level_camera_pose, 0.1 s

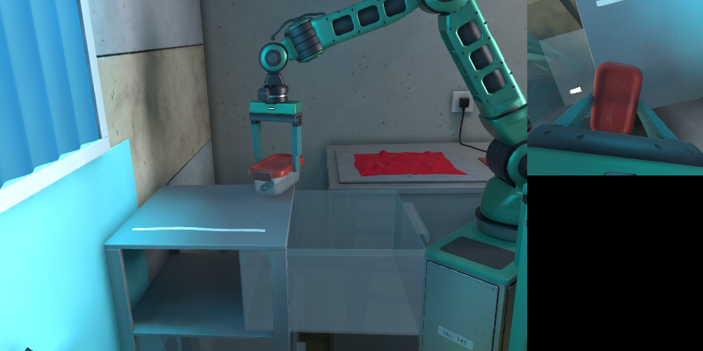R 21 329 1138, 0 100 0, -88 0 48, 97. Camera 626, -1 30 95, 100 5 0
R505582535500600500412500548097

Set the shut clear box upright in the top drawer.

R516582527500600500412500548087
